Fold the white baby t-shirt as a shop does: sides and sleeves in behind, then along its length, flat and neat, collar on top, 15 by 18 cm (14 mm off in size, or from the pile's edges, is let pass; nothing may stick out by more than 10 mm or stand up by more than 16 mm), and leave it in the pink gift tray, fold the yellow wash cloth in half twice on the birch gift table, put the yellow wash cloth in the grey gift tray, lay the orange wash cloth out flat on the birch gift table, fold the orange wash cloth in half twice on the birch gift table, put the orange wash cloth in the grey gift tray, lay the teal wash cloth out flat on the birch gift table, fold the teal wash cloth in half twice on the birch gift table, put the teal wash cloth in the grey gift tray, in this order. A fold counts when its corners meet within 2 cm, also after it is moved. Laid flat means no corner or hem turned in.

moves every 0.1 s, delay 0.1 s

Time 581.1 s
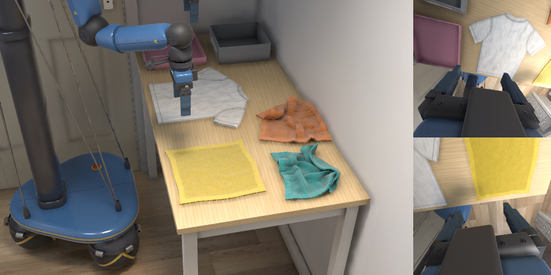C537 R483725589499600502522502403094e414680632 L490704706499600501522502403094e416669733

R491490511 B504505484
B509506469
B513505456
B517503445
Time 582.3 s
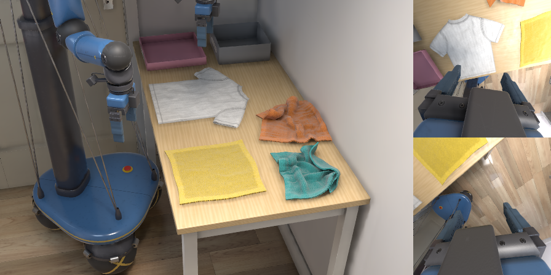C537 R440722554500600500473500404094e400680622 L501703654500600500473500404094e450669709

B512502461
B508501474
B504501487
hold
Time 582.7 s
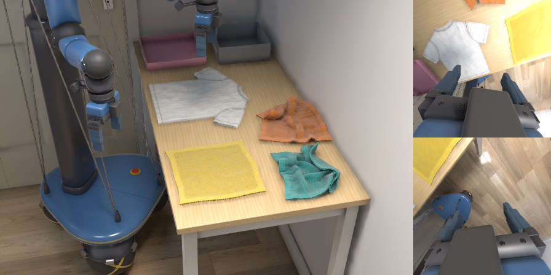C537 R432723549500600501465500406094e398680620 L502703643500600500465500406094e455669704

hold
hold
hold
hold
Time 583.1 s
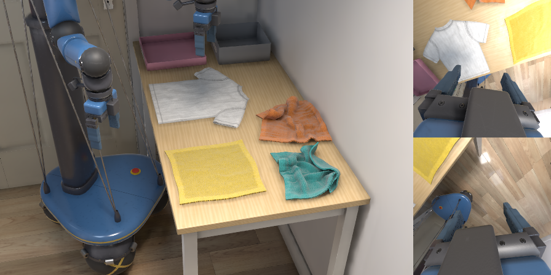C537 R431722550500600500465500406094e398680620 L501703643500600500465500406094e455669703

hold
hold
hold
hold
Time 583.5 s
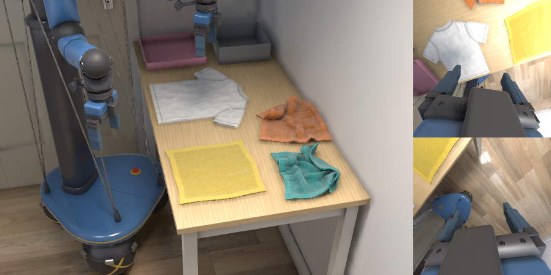C537 R431723549500600500465500406094e398680620 L501703643500600500465500406094e455669703

R500502500 L500502500
R500508500e500508500 L500508500e500508500
R500515500e500517500 L500515500e500517500
R500521500e500522500 L500521500e500522500
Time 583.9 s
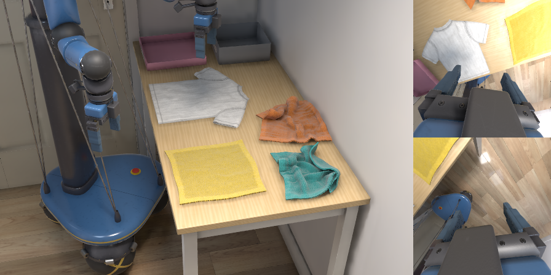C537 R431725549500600500465500406094e398681620 L501706643500600500465500406094e455670703

R500525500e500522501 L500525500e499522501
R500525500e500521501 L500525500e499521501
R500521500e500520500 L500521500e500520500
R500520500e500520500 L500520500e500520500
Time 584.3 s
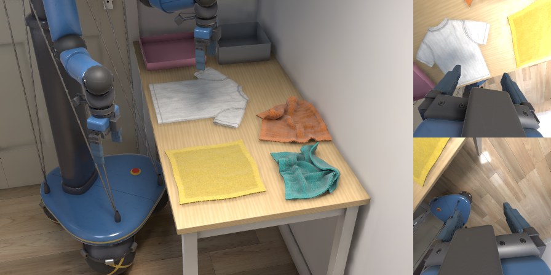C537 R431737549500600500465500406094e397693620 L501717643500600500465500406094e455682704

R500520500e500520500 L500520500e500521500
R500519500e500521500 L500519500e500521500
R500520500e500521500 L500520500e500521500
R500520500e500521500 L500521500e500521500
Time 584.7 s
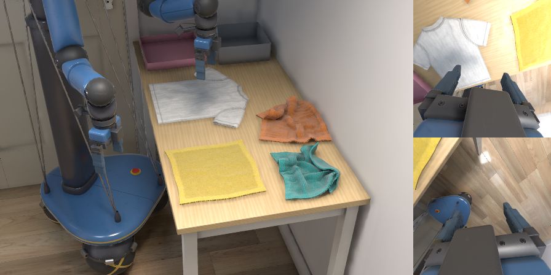C537 R431745549500600500465500406094e397699620 L501725643500600500465500406094e455689704

R499520501e500521500 L499520501e500521500
R500516501e500521500 L499516501e500520500
R500510500e500517499 L500510500e501516499
hold
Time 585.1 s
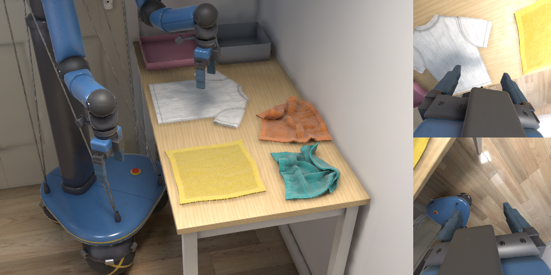C537 R431753549500600500465500406094e397709620 L501733643500600500465500406094e455698704

L500500500
hold
hold
hold
R503501507500499500460 L501502500500499500460
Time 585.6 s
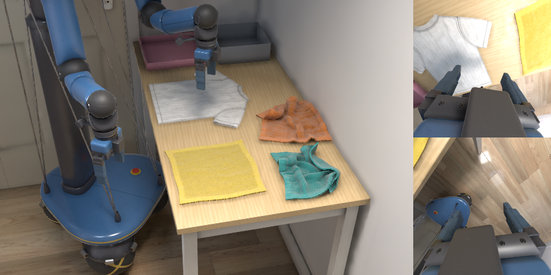C537 R431753549500600500465500406094e398711620 L501734643500600500465500406094e455700703

R506501514500498500460 L503504500500498500460
R509500521500497500460 L505505499500496500460
R512499527500496500500 L507506499500495500500
R514500532500494500460 L508507499500495500500
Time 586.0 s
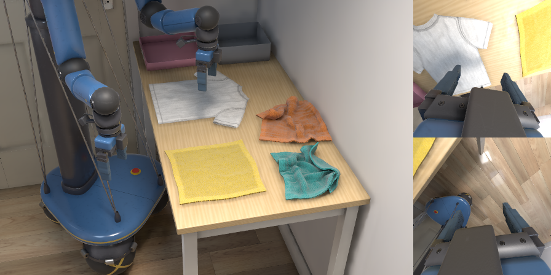C537 R434753555500600500467500405085e397711624 L502735643500600500468500405094e456700703

R514501536500494500460 L508508499500494500460
R514501536500494500500 L508509499500494500463
R514501535501494500500 L508510499500494500500
R514501535501494499500 L508510498500494500500
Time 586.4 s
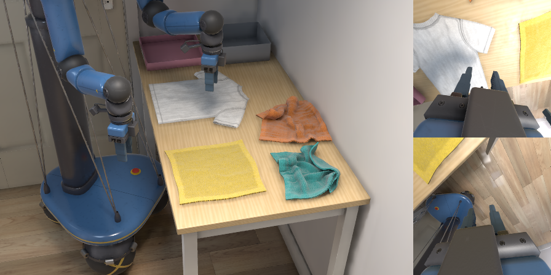C537 R440754570500600499476499403030e394713632 L506739642500600500476500403038e457699702

R514501536500494499500 L508511498499494499500
R513501535500494500500 L508511499499494499500
R512501535501494500500 L507511499500494500500
R512502535501494500500 L508510498500493500500
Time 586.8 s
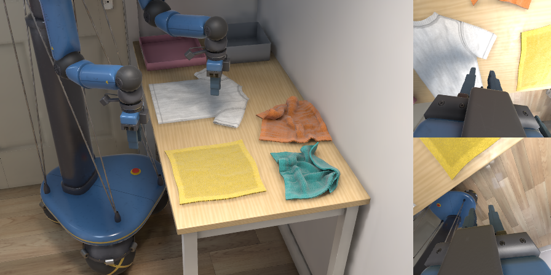C537 R447754587500600500486499401030e389713640 L510744641500600500487500401030e459697702

R512502534500494500500 L508511499500493500500
R512502534500494499500 L507512499500494500500
R511502534501495499500 L507512498500494500500
R510502535501495500500 L507512498500494500500
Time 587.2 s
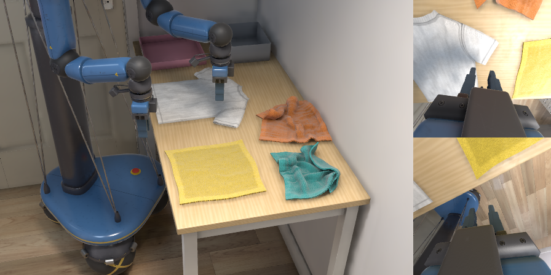C537 R452755600500600499494499400030e385713642 L513749641500600500495500400030e461696701

R511502534500494500500 L507512499500494500500
R510503534500494500500 L507513499500494499500
R510503534501494500500 L507513499499494499500
R509505534501494499500 L506513499499495500500
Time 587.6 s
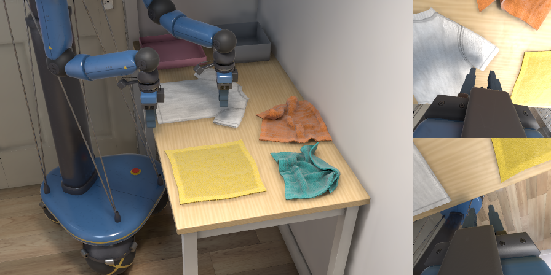C537 R457756617499600499504499400030e383713642 L516755640500600500506500400030e463694699

R509508533501494499500 L506514499500495500500
R508513533501494500500 L507514499500495500500
R508515533501494500500 L507514499500495500500
R507516530500495500500 L506514499500496500500
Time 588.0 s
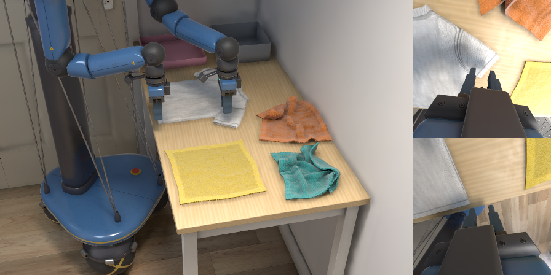C537 R461761632500600500513500401030e382713641 L520761640500600500514500401030e466691697

R506515526500496500500 L505513499500496500500
R504512521501497500500 L504510499
R502509515501497499500 L502507500500498499500
R501504508
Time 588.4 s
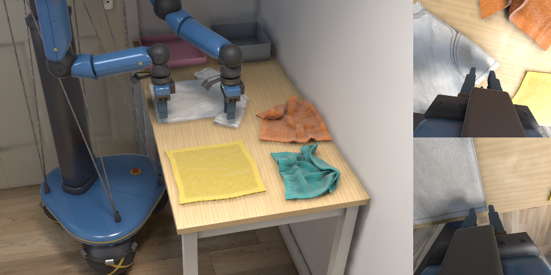C537 R463766642499600500518500402030e384713640 L521767639499600500518500402030e469689696

R500501502
hold
L500500500
R500500500
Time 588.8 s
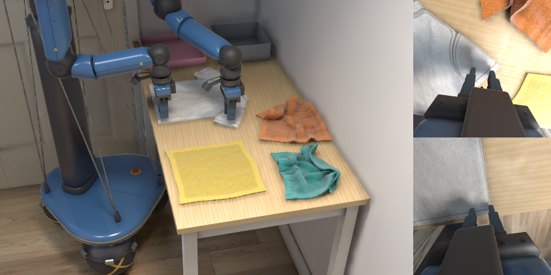C537 R463767644500600500520500402030e383713640 L522767639500600500519500402030e468689696

R500502500 L500502500
R500504500 L500504500
R500506500 L500507500
R500508500 L500508500
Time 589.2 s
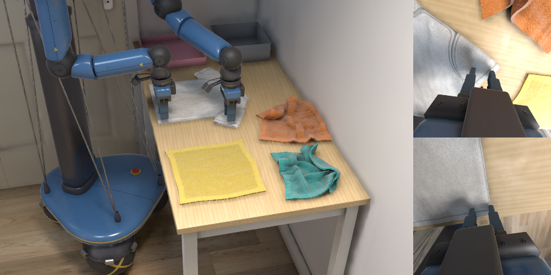C537 R463769644500600500520500402030e383713640 L522769639500600500519500402030e469688695

R499510501 L499509500
R499509501 L500509500
R500507500 L500507500
R500505500 L500505500
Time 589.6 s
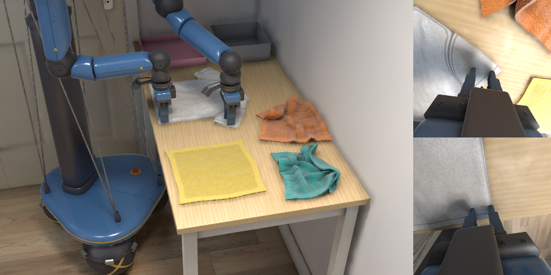C537 R463773644500600500520500402030e383713640 L522773639500600500519500402030e470687694

R500503500
hold
hold
L500503500500500501500
hold
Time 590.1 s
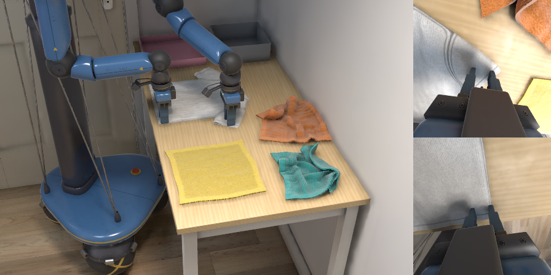C537 R463773644501600500520500402030e383713640 L522773639500600500519500402030e471686693

hold
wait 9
R500502500500500501497 L500502500500500500497
hold
hold
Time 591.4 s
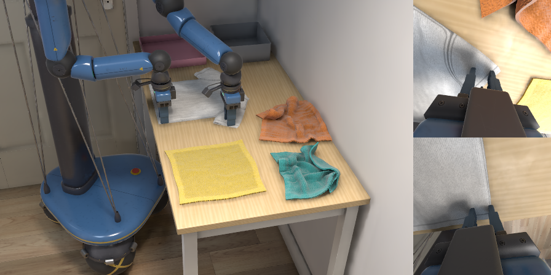C537 R463773644500600500520500402030e384713640 L522773639500600500519500402030e471686693

R500502500500500500496 L499503500500500500508
R500502500500500500508 L499503501500500500497
R500502499499500500497
hold
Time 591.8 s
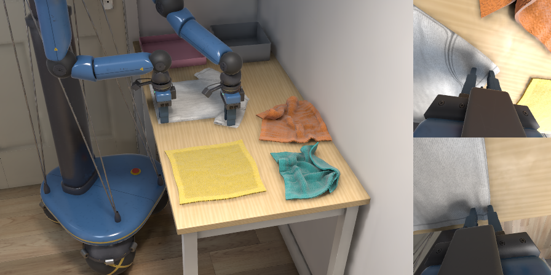C537 R463773644500600501520501402026e384713640 L522773639500600500519500402027e471686693

hold
L499502501500500500497
R500502500500500500497
L500503500501500501497
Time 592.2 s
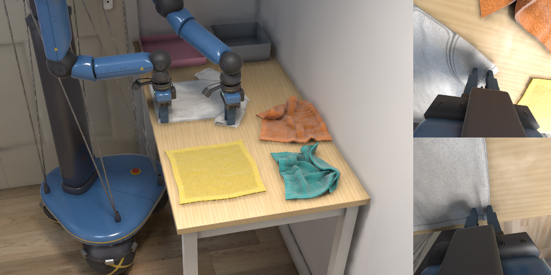C537 R463773644500600500520500402023e384713640 L522773639500600499519499402021e470686694

R500502499500500500497
L499503501500500500497
R500502499500500500497
L499502501500500500497
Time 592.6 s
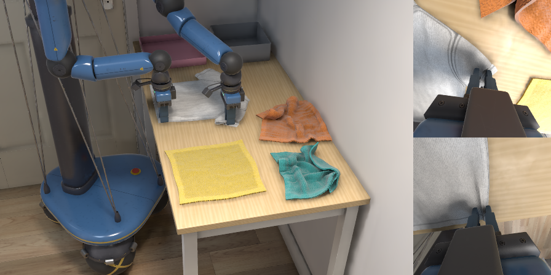C537 R463773644500600500520500402015e384713640 L522773639500600500519500402015e471686694

R500502500499500500497
L500503501501500500497
R500502499500500500497
L499503501500500501497
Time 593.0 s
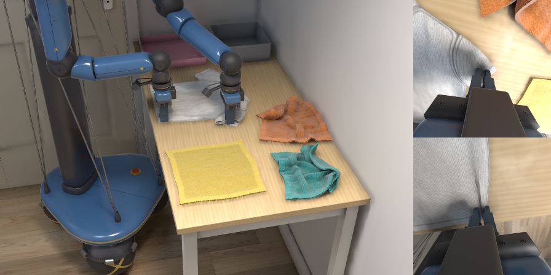C537 R463773644500600500520500402008e384713640 L522773639500600500519500402010e471686693

R500502500500500500497
hold
hold
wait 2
R500500500498500500500 L500497502499500500497
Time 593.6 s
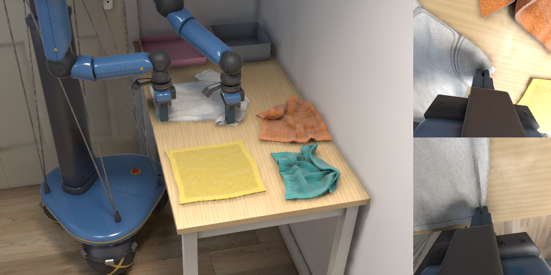C537 R463773644500600500520500402005e384713640 L522773639500600500519500402005e471686693

R500498500497500500500 L499492504498500499500
R500497501496500499500 L499488505497500499500
R499496502496500499500 L498486507496500499507
R499496503495500499500 L498485509495500499507
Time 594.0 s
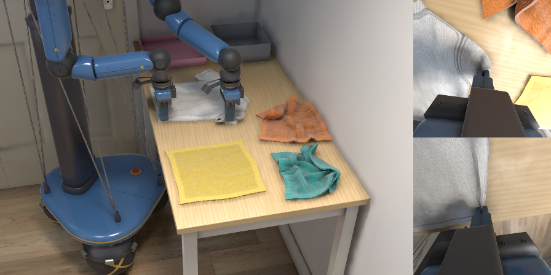C537 R464772644501600496520496402005e383713640 L522770640501600497519497402003e467691698

R499496502495500499500 L497485510495500499500
R499495503495500499500 L497485511495500499500
R499495503494500499500 L497485513495500499500
R499496504493500498500 L497486515495500499500
